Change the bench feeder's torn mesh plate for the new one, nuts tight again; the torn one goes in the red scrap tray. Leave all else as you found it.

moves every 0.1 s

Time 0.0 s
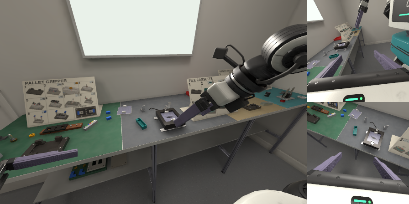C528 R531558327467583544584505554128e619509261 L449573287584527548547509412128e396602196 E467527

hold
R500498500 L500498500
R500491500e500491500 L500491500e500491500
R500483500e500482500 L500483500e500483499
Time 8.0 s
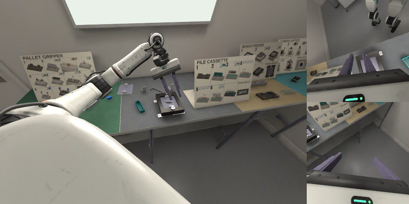C545 R602552234530583547580505440128e572502128 L526592349537587468408539501036e443564335 E536545

L491523553522521511500
L491523553521522511500
L491522551519522513500
L492520548517521513500
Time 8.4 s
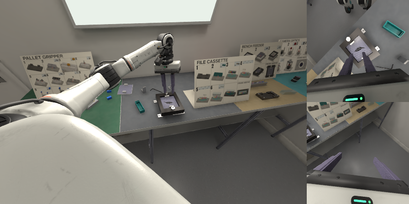C545 R602552234530583547580505440128e572502128 L522602372512598488410516540036e455554337 E536545

L494516537513518510500
L496513523509513507500
L499508511
L501503503502502501500
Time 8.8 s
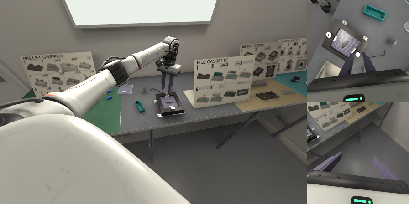C545 R602552234530583547580505440128e572502128 L519607384500600499419500558036e462551337 E536545

hold
hold
L501501500
hold
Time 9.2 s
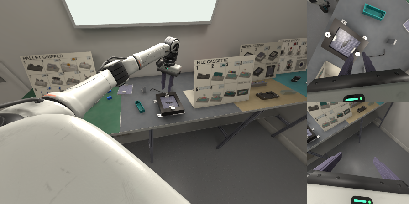C545 R602552234530583547580505440128e572502128 L519608384500600500419500559036e462551337 E536545

L501504500
L502511500
L502516500
L501516500
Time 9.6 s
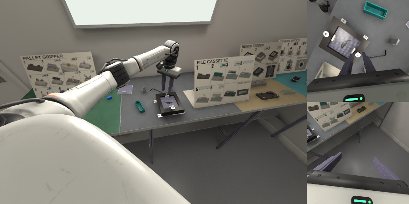C545 R602552234530583547580505440128e572502128 L520612384500600500419500559036e463553336 E536545

L501511500
L500505500
hold
L500500500500500499464
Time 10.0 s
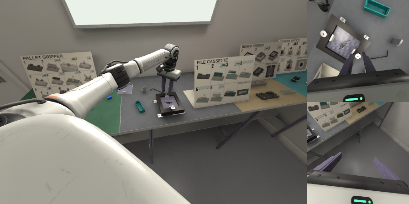C545 R602552234530583547580505440128e572502128 L520615384500600500419500559036e463554336 E536545

hold
hold
hold
hold
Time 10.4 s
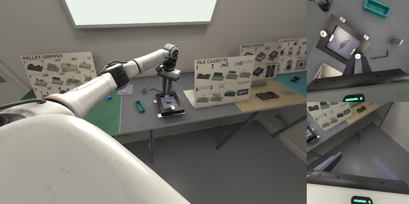C545 R602552234530583547580505440128e572502128 L520615384500600500419500559020e462554336 E536545

hold
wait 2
L500499500500479500500
L500499500500457500500
L500499500500447500500
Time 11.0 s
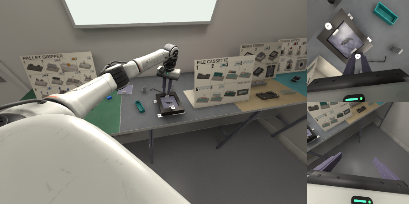C545 R602552234530583547580505440128e572502128 L520615384500600500405500530020e462555336 E536545

L501499500500443500500
L501499500500442500500e504505498
L501499500500442500500
L501499500500441500500
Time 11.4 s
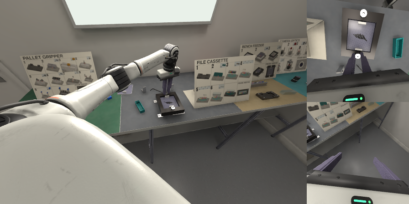C545 R602552234530583547580505440128e572502128 L520615384500600500416500446020e463557335 E536545

L501499500500441499500
L501499500500442499500
L501499500500442499500e503506498
L501499500500441499500
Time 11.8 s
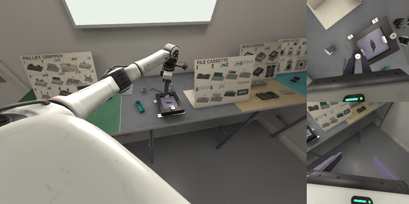C545 R602552234530583547580505440128e572502128 L520615384500600500489500401020e464558335 E536545

L501499500500441499500
L501499500500442499500
L501499500500442499500
L501498500500441499500e504507497
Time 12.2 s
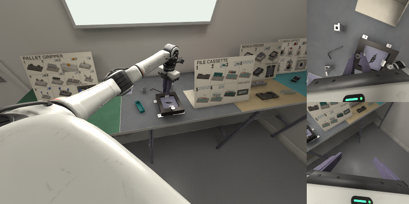C545 R602552234530583547580505440128e572502128 L520615384500600500571500429020e465560334 E536545

L501498500500441499500
L501498500500442500500
L501498500500442500500
L500498500500441500500e500500500
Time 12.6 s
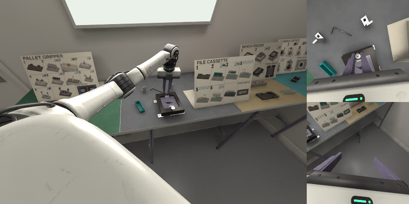C545 R602552234530583547580505440128e572502128 L520615384500600500599500511020e467563333 E536545

L500498500500441500500
L500498500500442500500e498499500
L500498500500442500500
L500498500500442500500e498497501
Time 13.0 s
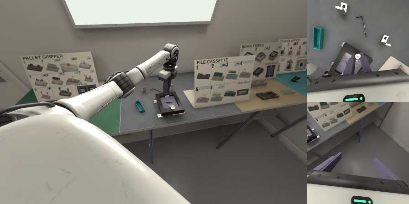C545 R602552234530583547580505440128e572502128 L520615384500600500554500584020e467562333 E536545

L500498500500442500500
L500498500500445500500
L500498500500452500510
L500498500500471500500
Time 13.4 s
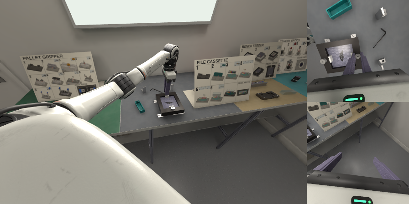C545 R602552234530583547580505440128e572502128 L520615384500600500484500599020e467563332 E536545

L500498500500490500500
hold
hold
hold
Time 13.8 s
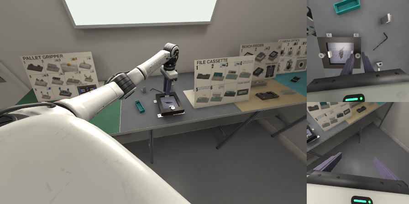C545 R602552234530583547580505440128e572502128 L520614384500600500467500594030e468563333 E536545

L500501500500503500500
L500501500500520500500
L499501500500539500500
L499500500500551500500
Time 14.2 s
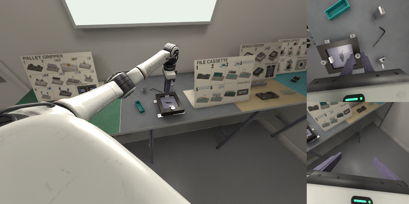C545 R602552234530583547580505440128e572502128 L520614384500600500497500600030e467562333 E536545

L500500499500555500500
L500500500500556500500
L500500500500557500500e498498501
L500500500500557500500
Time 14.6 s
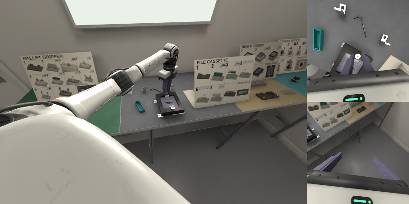C545 R602552234530583547580505440128e572502128 L520614384500600500573500568030e466560334 E536545

L501500500500556500500
L500500500500556500500
L500500500500557500500
L500500501500557499500
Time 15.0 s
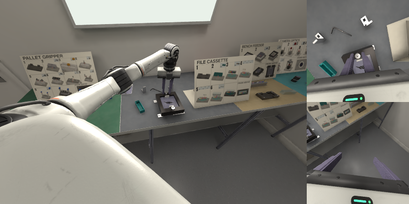C545 R602552234530583547580505440128e572502128 L520614384500600500599500488030e465558335 E536545

L500500500500556499500
L500500500500556500500
L500500500500557500500
L500500500500557500500
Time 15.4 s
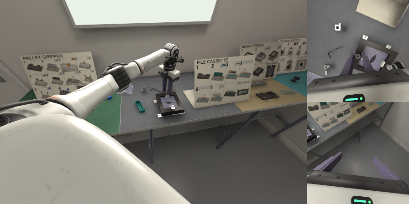C545 R602552234530583547580505440128e572502128 L520614384500600500555500417030e463556336 E536545

L499500500500557500500
L500500500500556500500e499499500
L500500500500556500500
L501500500500557500500
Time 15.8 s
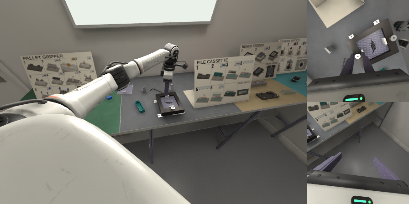C545 R602552234530583547580505440128e572502128 L520614384500600500473500404030e463555336 E536545

L500500501500557500500
L500500500500557500500
L500500500500556500500
L500500500500556500500
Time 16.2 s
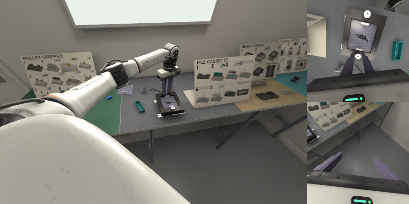C545 R602552234530583547580505440128e572502128 L520614384500600500409500458030e462553337 E536545

L500500500500557500500
L500500500500557500500
L500500500500554500470
L499500500500540501500
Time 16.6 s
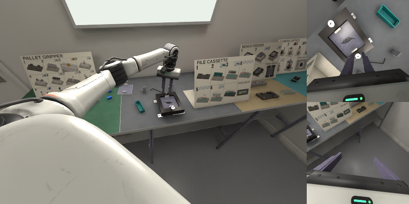C545 R602552234530583547580505440128e572502128 L520614384501600500409500541030e461551337 E536545

L500500500500523501500
L501500500500511500500
L500500500
hold
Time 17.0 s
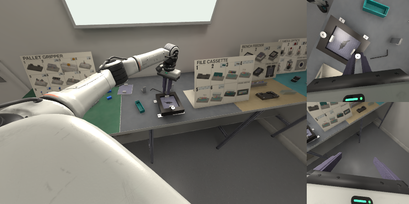C545 R602552234530583547580505440128e572502128 L520614384500600500420500560020e462551337 E536545

hold
hold
hold
L500500500500479500500e502505499
L500500500500457500500
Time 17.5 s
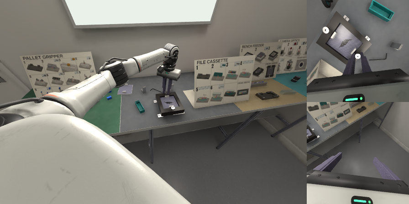C545 R602552234530583547580505440128e572502128 L520615384500600500409500541020e462552337 E536545

L500500500500447500500
L500500500500443500500
L500500500500442500500
L500500500500442500500
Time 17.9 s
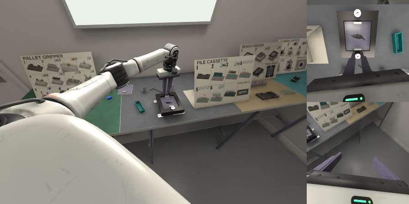C545 R602552234530583547580505440128e572502128 L520615384500600500409500458020e462553336 E536545

L500500500500441500500
L500500500500441500500
L500500500500441500500
L500500500500441500500
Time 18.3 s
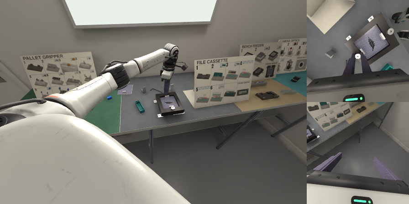C545 R602552234530583547580505440128e572502128 L520615384500600500477500403020e463554336 E536545

L500500500500442500500e502507498
L500500500500442500500
L500500500500441500500
L500500500500441500500
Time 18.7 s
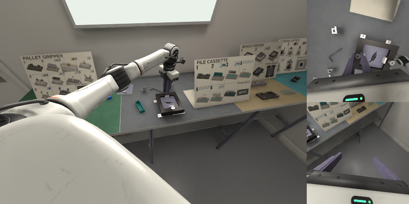C545 R602552234530583547580505440128e572502128 L520614384500600500561500421020e463556336 E536545

L500500500500442500500
L500500500500442500500
L500500500500441500500
L500500500500441500500
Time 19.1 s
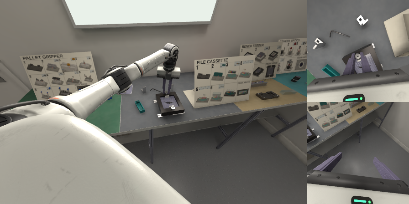C545 R602552234530583547580505440128e572502128 L520614384500600500600500498020e464558335 E536545

L500500500500442500500e505506498
L500500500500442500500
L500500500500441500500
L500500500500441500500
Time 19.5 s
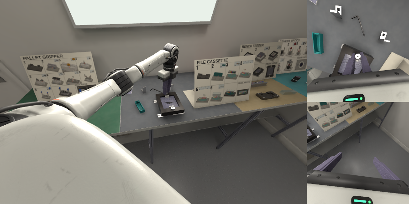C545 R602552234530583547580505440128e572502128 L520614384500600500564500577020e465560334 E536545

L500500500500441500500
L500500500500442500500
L500500500500446500500
L500500500500452500510
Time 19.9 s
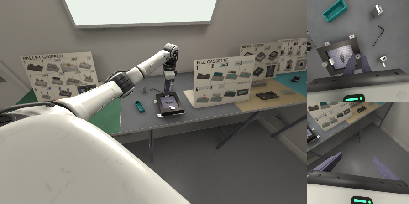C545 R602552234530583547580505440128e572502128 L520614384500600500485500599020e467562333 E536545

L500500500500471500500e505504498
L500500500500490500500
hold
hold
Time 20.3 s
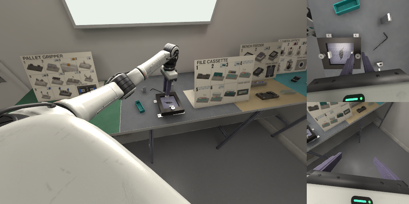C545 R602552234530583547580505440128e572502128 L520614384500600500468500595030e468563333 E536545

hold
L500500500500504500500
L500500500500521500500
L500500500500539500500
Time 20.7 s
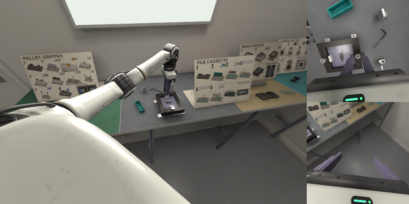C545 R602552234530583547580505440128e572502128 L520614384500600500490500599030e467563333 E536545

L500500500500550500500
L500500500500555500500
L500500500500556500500
L500500501500556500500
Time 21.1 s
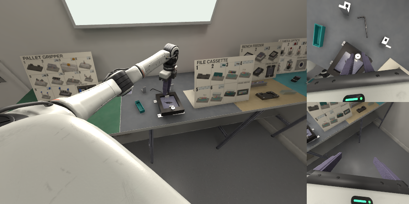C545 R602552234530583547580505440128e572502128 L520614384500600500566500575030e466560334 E536545

L500500500500557500500
L500500500500557500500
L500500500500556500500e499498501
L500500500500556500500
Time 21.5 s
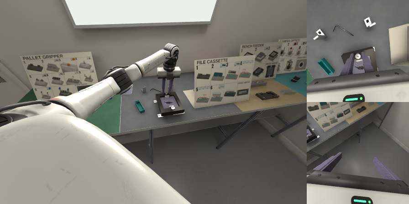C545 R602552234530583547580505440128e572502128 L520614384500600500600500498030e465558335 E536545

L500500500500557500500
L500499501500557500500
L500500500500557500500
L500500500500556500500
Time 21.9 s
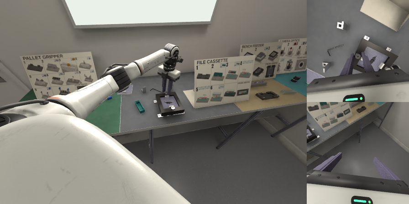C545 R602552234530583547580505440128e572502128 L520614384500600501563501422030e463556336 E536545

L500500500499556500500
L500500500499557500500
L500500500500557499500
L500500500500556499500e498500501
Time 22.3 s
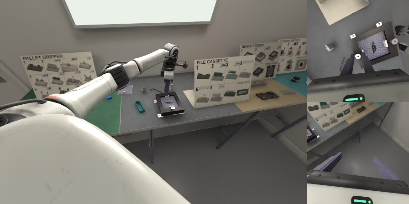C545 R602552234530583547580505440128e572502128 L520614384500600500482500402030e462554336 E536545

L500500500500556500500
L500500499500557500500
L500500500500557500500
L500500500500557500500
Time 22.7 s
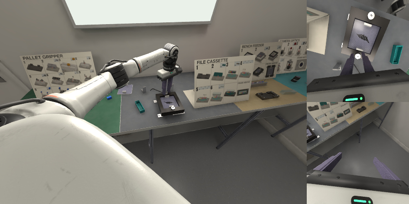C545 R602552234530583547580505440128e572502128 L520614384500600500413500450030e462553337 E536545

L500500500500556500500
L500500500500556500500
L500500500500557500500
L500500500500554500470
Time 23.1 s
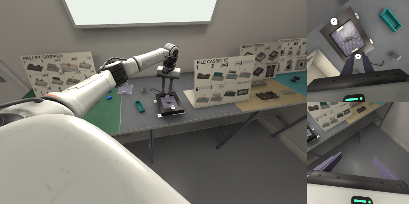C545 R602552234530583547580505440128e572502128 L520614384500600500406500533030e462552337 E536545

L500500500500540500500
L500500500500523500500
L500500500500511500500
hold
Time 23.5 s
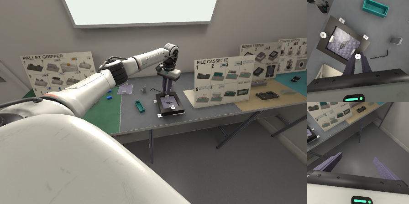C545 R602552234530583547580505440128e572502128 L520614384500600500421500561020e462551337 E536545

hold
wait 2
L500500500500478500500
L500500500500457500500e501505499
L500500500500447500500
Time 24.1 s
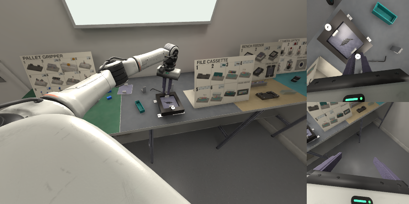C545 R602552234530583547580505440128e572502128 L520614384500600500406500533020e462552337 E536545

L500500500500443500500
L500500500500442500500
L500500500500442500500
L500500500500441500500
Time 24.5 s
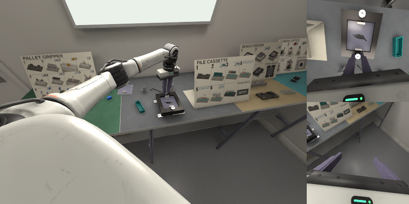C545 R602552234530583547580505440128e572502128 L520614384500600500414500449020e462553337 E536545

L500500500500441500500
L500500500500441500500
L500500500500441500500e504506499
L500500500500442500500
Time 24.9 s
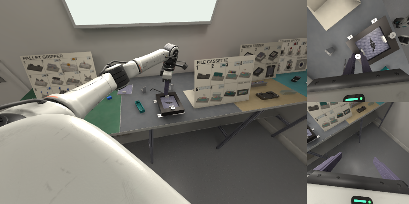C545 R602552234530583547580505440128e572502128 L520614384500600500487500401020e462555336 E536545

L500500500500442500500
L500500500500441500500
L500500500500441500500
L500500500500441500500
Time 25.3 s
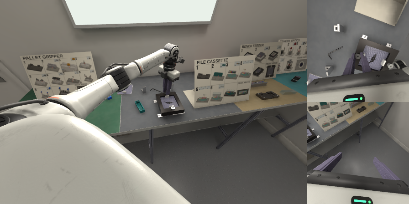C545 R602552234530583547580505440128e572502128 L520614384500600500569500428020e463556336 E536545

L500500500500441500500
L500500500500442500500
L500500500500442500500e504507497
L500500500500441500500
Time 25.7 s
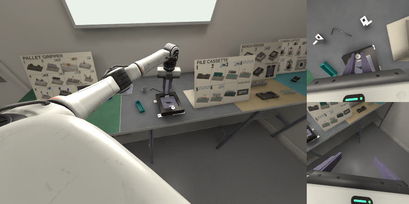C545 R602552234530583547580505440128e572502128 L520614384500600500600500509020e465558335 E536545

L500500500500441500500
L500500500500441500500
L500500500500441500500
L500500500500442500500
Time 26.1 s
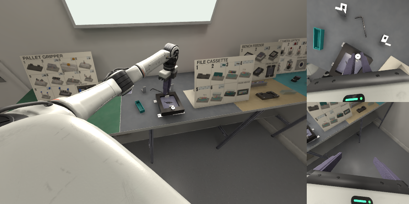C545 R602552234530583547580505440128e572502128 L520614384500600500555500584020e466560334 E536545

L500500500500442500500
L500500500500445500500
L500500500500452500510
L500500500500471500509e503505497
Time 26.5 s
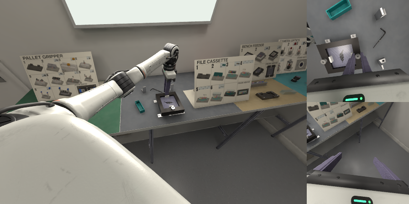C545 R602552234530583547580505440128e572502128 L520614384500600500477500597020e467562333 E536545

L500500500500490500500
hold
hold
hold
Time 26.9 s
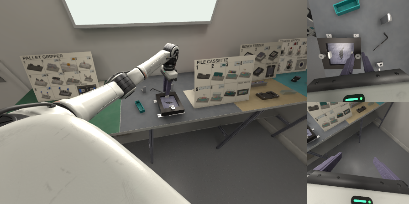C545 R602552234530583547580505440128e572502128 L520614384500600500468500595029e468562333 E536545

L501500500500504500500
L500500500500520500500
L500500500500539500500
L500500500500550500500
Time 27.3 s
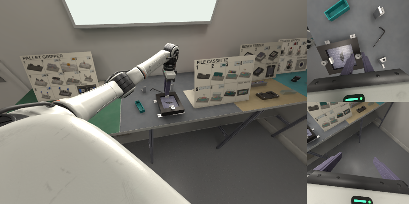C545 R602552234530583547580505440128e572502128 L520614384500600500499500600029e467561333 E536545

L500500500500555500500
L500500500500556499500
L500500500500557499500
L500500500500557500500
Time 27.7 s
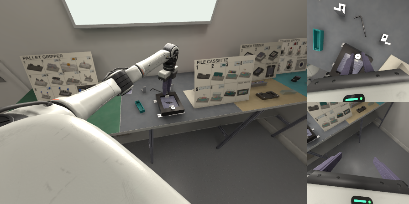C545 R602552234530583547580505440128e572502128 L520614384500600500574500567029e465559334 E536545

L500500500500556500500
L500500501500556500500
L500500500500557500500
L500500500500557500500e498499500
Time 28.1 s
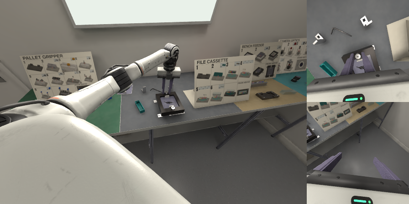C545 R602552234530583547580505440128e572502128 L520614384500600500599500487029e464557335 E536545

L500500500500557499500
L501500500500557499500
L500499500500556500500
L500499500500556500500
